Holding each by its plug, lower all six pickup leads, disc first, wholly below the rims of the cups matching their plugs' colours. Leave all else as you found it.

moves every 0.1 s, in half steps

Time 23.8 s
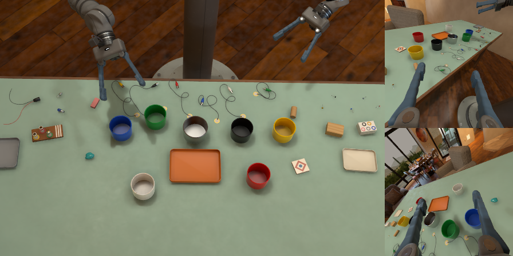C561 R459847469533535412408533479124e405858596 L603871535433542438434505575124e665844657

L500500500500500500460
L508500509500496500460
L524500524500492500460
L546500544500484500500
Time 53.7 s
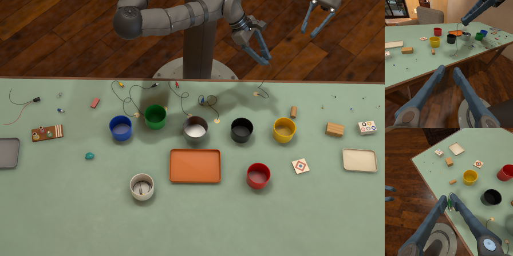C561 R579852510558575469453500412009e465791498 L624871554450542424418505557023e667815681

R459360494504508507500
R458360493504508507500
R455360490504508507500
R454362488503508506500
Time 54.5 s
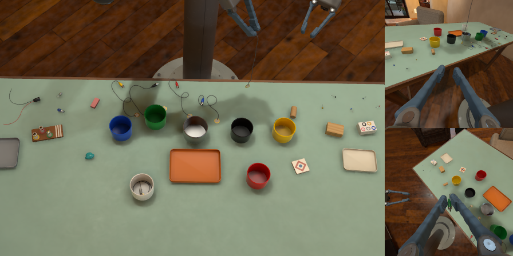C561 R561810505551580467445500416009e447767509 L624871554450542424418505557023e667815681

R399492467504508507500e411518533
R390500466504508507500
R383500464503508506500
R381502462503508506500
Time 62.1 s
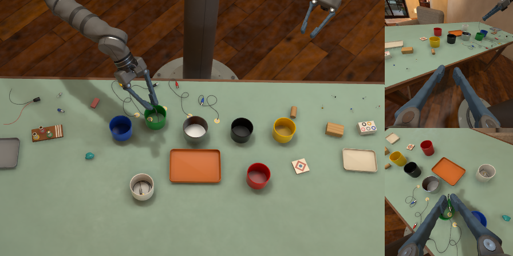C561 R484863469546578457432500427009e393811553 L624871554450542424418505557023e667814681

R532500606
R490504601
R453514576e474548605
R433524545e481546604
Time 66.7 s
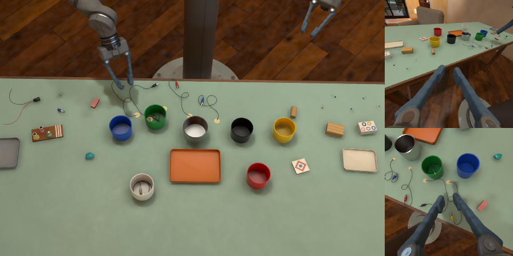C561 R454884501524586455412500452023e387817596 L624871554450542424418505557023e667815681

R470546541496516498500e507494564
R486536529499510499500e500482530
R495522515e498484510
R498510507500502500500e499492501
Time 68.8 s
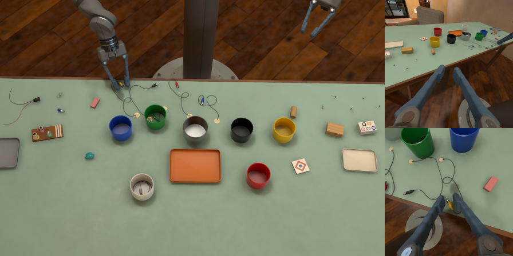C561 R450904512522584451409500459022e387814603 L624871554450542424418505557023e667814681

R499506501501500501490
hold
hold
R497506500500502500495
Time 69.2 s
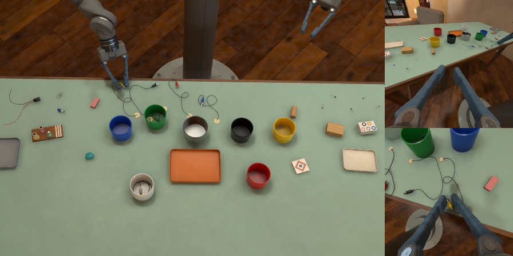C561 R450904513522585451409500459013e387814603 L624871554450542424418505557023e667814681

hold
hold
R497504500500500500492
R497504500501500501497
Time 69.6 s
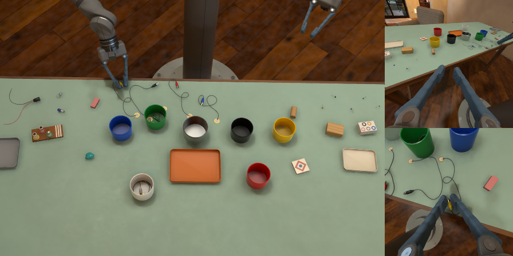C561 R450904513522584451409500459008e387814603 L624871554450542424418505557023e667814681

hold
hold
R499504499500500500500
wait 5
R500490497
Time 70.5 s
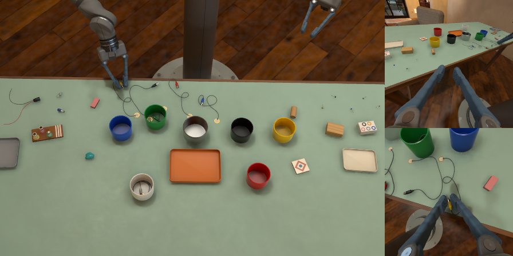C561 R450904513522585451409500459008e387814603 L624871554450542424418505557023e667814681

R502472490e497486497
R504440469e495472480
R506414448e492462461
R513396428e491460440
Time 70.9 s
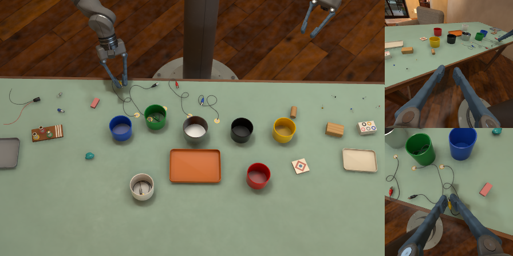C561 R450895508522585451409500459008e386810600 L624871554450542424418505557023e667814681

R525386420500498500500e493464430
R536378424e496474428
R543376431497498500500e499480428
R548376443497498500500e502484431
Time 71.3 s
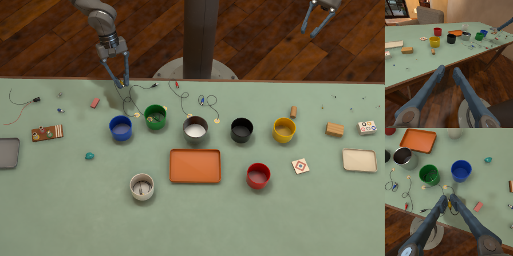C561 R455875495522585452409500459008e385804587 L624871554450542424418505557023e667814681

R550378451e504486428
R549378450499498499500e508488422
R545378442499498499500e514490414
R540376434e520490406
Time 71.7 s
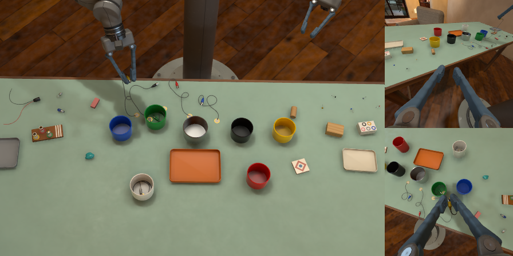C561 R463853486523584451409500458008e386802574 L624871554450542424418505557023e667814681

R538376432497498500500e524490402
R541376441e530490402
R542378454e532490405
R545378469499498499500
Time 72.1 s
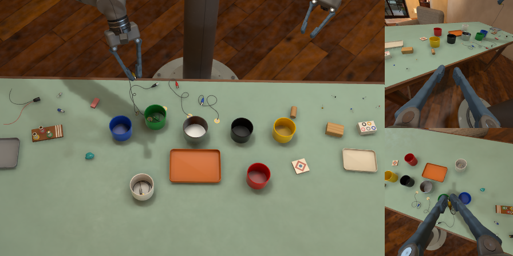C561 R470832475524584451410500457008e391800557 L624871554450542424418505557023e667814681

R549380482
R556396490
R565418491497498500500
R578450491
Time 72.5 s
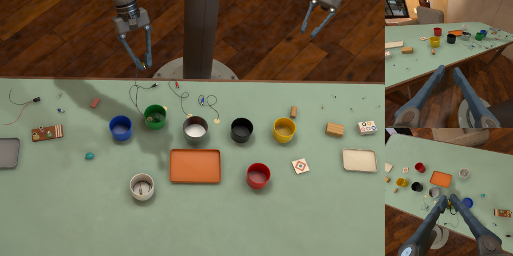C561 R479813473525583451410500456008e398798541 L624871554450542424418505557023e667814681

R588476490
R604494489499498499500
R612498486
R618500487e581482420
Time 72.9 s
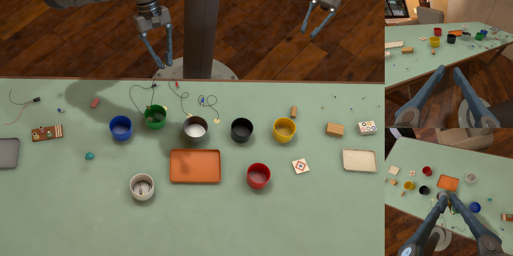C561 R496810471525583450411500455008e410796527 L624871554450542424418505557023e667814681

R620500485499498499500
R619500488
R618500487497498500500
R620500485497498500500
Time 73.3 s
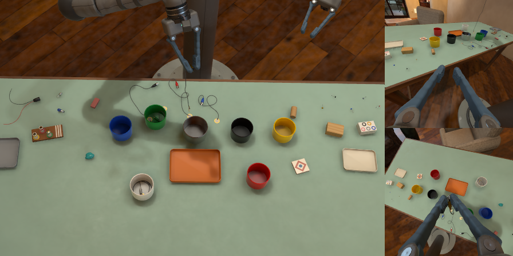C561 R517810468526583450411500454008e426792513 L624871554450542424418505557023e667814681

R621498487
R621500487499498499500
R619500488
R618500487497498497500
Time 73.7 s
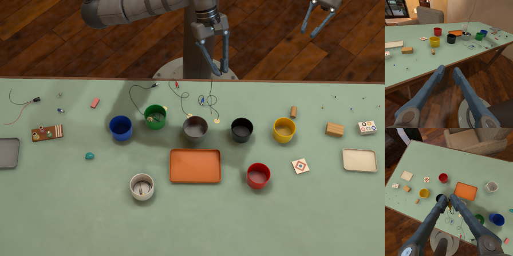C561 R538810465526583450412500453008e444789504 L624871554450542424418505557023e667814681

R618500487497498497500
R621500487
R621500487499496499500
R621500487
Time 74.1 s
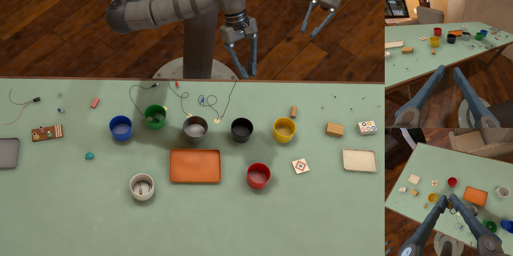C561 R559810463527582450412500452008e464788499 L624871554450542424418505557023e667814681

R618500487496498498500
R620500485496498498500
R618498487
R612498486497498497500
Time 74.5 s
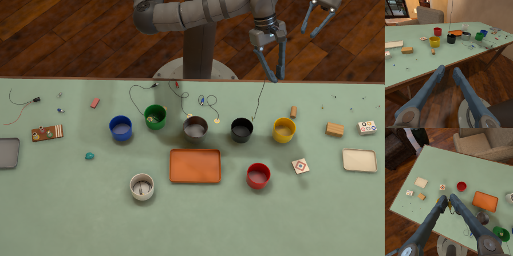C561 R579810460528582449413499451008e484787498 L624871554450542424418505557023e667814681

R602498487
R588500490
R578500491
R565500491
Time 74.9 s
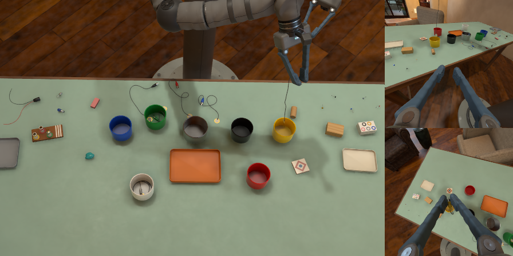C561 R596810458528581449413500451008e500787501 L624871554450542424418505557023e667814681

R553498492
R540498493
R528498496
R517500498
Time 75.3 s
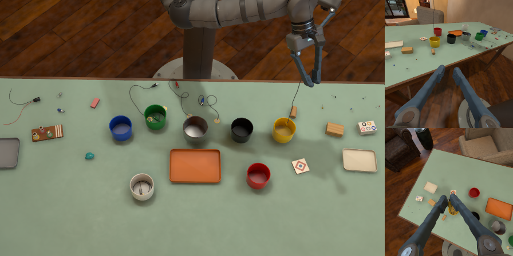C561 R604810457529581449413500451008e508786504 L624871554450542424418505557023e667814681

R509500498
hold
hold
hold
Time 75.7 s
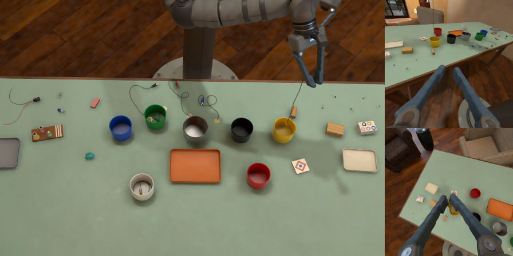C561 R605810457529581449413500451008e509786504 L624871554450542424418505557023e667814681

hold
hold
hold
hold
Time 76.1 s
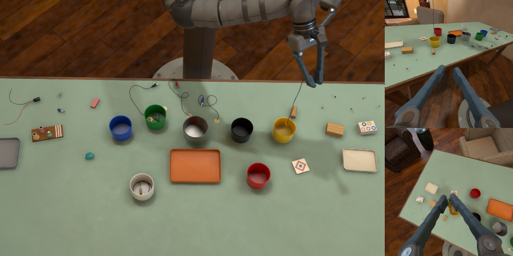C561 R605810457529581449413500451008e509786504 L624871554450542424418505557023e667814681

hold
hold
R506516497
R513534493500498500500
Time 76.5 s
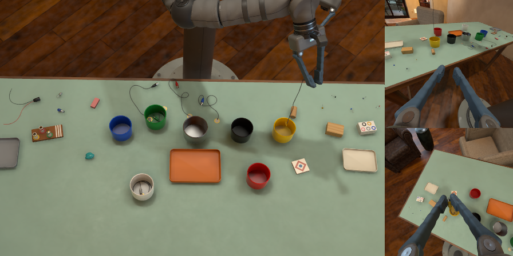C561 R605810456529581449413500451008e509787504 L624871554450542424418505557023e667814681

R526554490
R537560485
R541550473
R533536462
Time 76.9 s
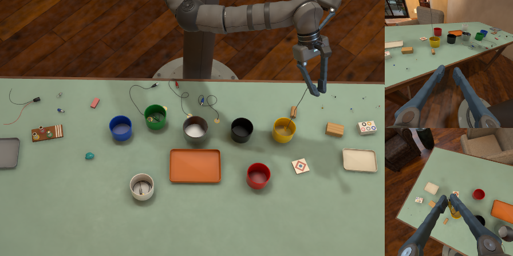C561 R611820454529581449413500450008e514792505 L624871554450542424418505557023e667814681

R511526452
R489524450
R467524455
R448526464
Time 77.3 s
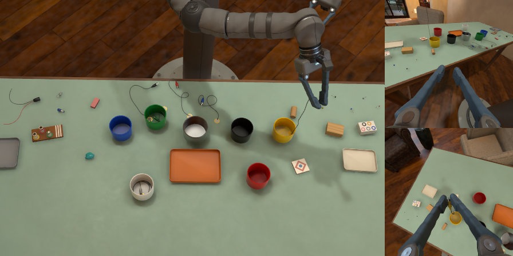C561 R610824446529581449413500450008e516794506 L624871554450542424418505557023e667814681

R434528482
R425534501
R428540525e409526469
R436544545
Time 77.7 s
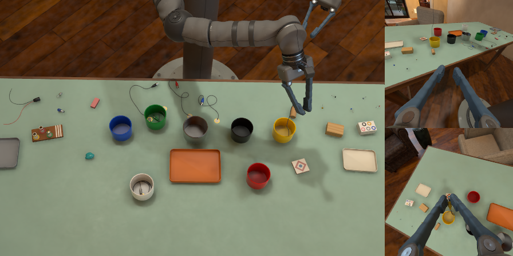C561 R599830445530580448413500450008e502799500 L624871554450542424418505557023e667814681

R452546566
R468548578
R492548586
R516548588
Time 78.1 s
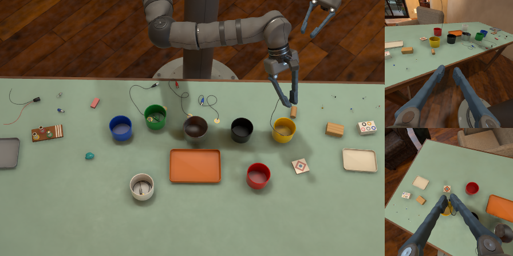C561 R592838457530580448413500450008e491804498 L624871554450542424418505557023e667815681

R543544580
R568538568
R587534542
R596532515
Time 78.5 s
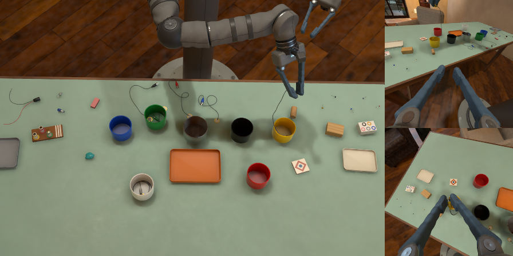C561 R602845469529581449413500450008e501806500 L624871554450542424418505557023e667814681

R594532484
R588532457
R569532431
R548532410
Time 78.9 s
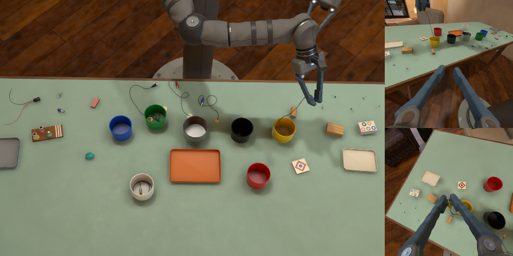C561 R618851463529581450413500450008e517808506 L624871554450542424418505557023e667814681

R516532396
R485534392
R448534402
R416536417
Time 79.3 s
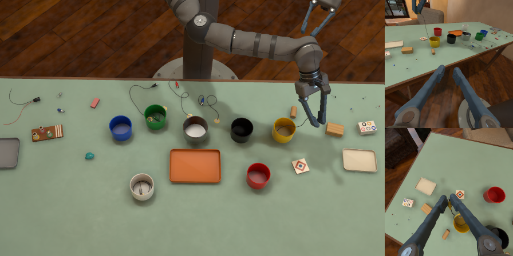C561 R617857446529581450413500450008e520810508 L624871554450542424418505557023e667814681

R389536450
R379536489e363528452
R388526541
R409518584
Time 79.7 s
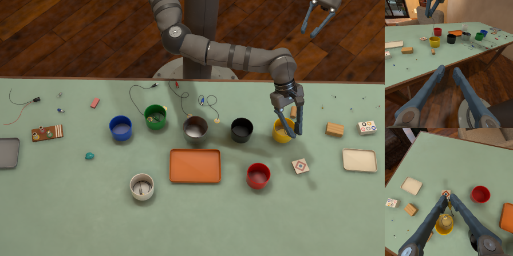C561 R598863442530580449413500450008e499815500 L624871554450542424418505557023e667814681

R454508613
R499502620
R549500604
R583498576
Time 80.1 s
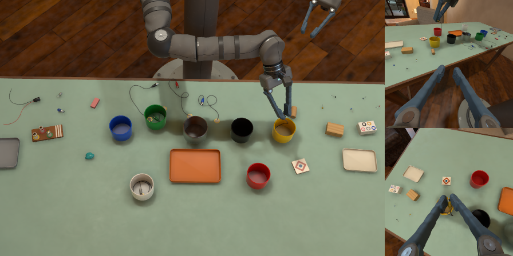C561 R594864461530580448413500450008e492817499 L624871554450542424418505557023e667815681

R601498530
R600502490
R576512452
R545520431
